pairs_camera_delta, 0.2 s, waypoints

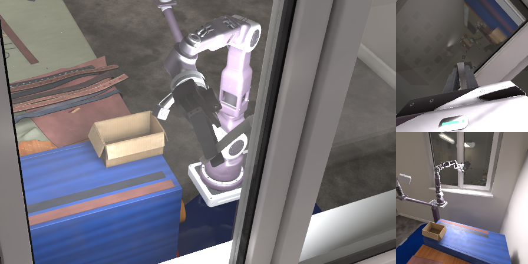R 27 41 1112, 25 73 -64, 42 51 75, 18. Camera 2198, 8 -77 -64

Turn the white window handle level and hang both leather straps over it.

position x=-10 y=-15 z=-19 rotation rx=-6.4 ry=-6.4 rz=+8.5 grip=-18
